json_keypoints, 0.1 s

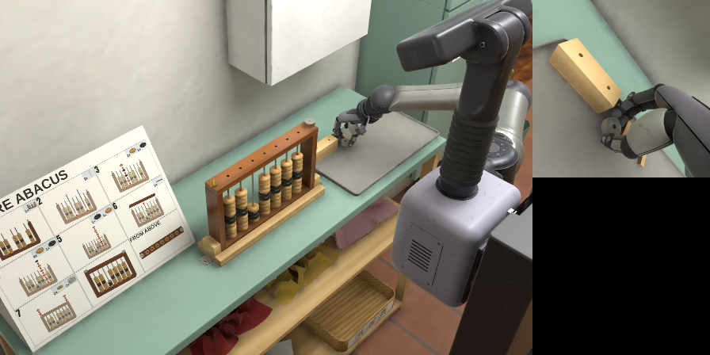R 532 -330 30, 0 0 -100, 100 0 0, 18, tips 13 23 104, 20 54 105, 5 54 105, -9 34 51. Base. Camera -277 762 1086, 54 -52 -66, -70 -71 0
{"arm": {"points": [531.6, -330.2, 149.9, 512.6, -330.2, 29.9, 550.8, -330.2, 29.9], "thumb": [12.6, 23.4, 104.1], "index": [20.0, 54.2, 104.7], "middle": [5.3, 54.2, 105.0], "ring": [-8.5, 33.7, 50.7]}, "base": [0.0, 0.0, 0.000]}

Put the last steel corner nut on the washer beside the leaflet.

{"arm": {"points": [522.2, -329.9, 180.1, 510.6, -330.1, 60.1, 533.8, -329.5, 60.1], "thumb": [12.7, 29.6, 103.0], "index": [19.5, 52.4, 104.6], "middle": [5.2, 50.2, 103.9], "ring": [-8.5, 34.7, 48.7]}, "base": [0.1, 0.0, 0.000]}
